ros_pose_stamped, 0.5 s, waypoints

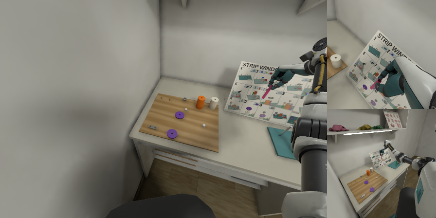R 538 -615 228, 2 20 -98, 99 -13 -1, 1, tips 16 34 125, 16 56 126, 7 44 65, -10 42 58, -21 41 53. Base. Head -8 43. Camera 108 -14 597, 68 -10 -73, -14 -99 1
pose: {position: {x: 0.5381, y: -0.6149, z: 0.2277}, orientation: {x: -0.746, y: -0.657, z: -0.076, w: 0.070}}
gripper: {position: 0.0011}
thumb: {thumb_x: 0.0156, thumb_y: 0.0339, thumb_z: 0.1248}
index: {index_x: 0.0159, index_y: 0.0561, index_z: 0.1260}
middle: {middle_x: 0.0067, middle_y: 0.0440, middle_z: 0.0652}
ring: {ring_x: -0.0104, ring_y: 0.0418, ring_z: 0.0579}
little: {little_x: -0.0214, little_y: 0.0413, little_z: 0.0527}
base: {forward: 0.0000, left: 0.0000, turn_left: 0.000}
head: {pan: -0.140, tilt: 0.752}

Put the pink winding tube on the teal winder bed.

pose: {position: {x: 0.5341, y: -0.6160, z: 0.2292}, orientation: {x: -0.749, y: -0.654, z: -0.079, w: 0.069}}
gripper: {position: 0.0000}
thumb: {thumb_x: 0.0159, thumb_y: 0.0413, thumb_z: 0.1226}
index: {index_x: 0.0179, index_y: 0.0485, index_z: 0.1238}
middle: {middle_x: 0.0066, middle_y: 0.0440, middle_z: 0.0650}
ring: {ring_x: -0.0097, ring_y: 0.0412, ring_z: 0.0585}
little: {little_x: -0.0209, little_y: 0.0412, little_z: 0.0526}
base: {forward: -0.0575, left: -0.0300, turn_left: -0.224}
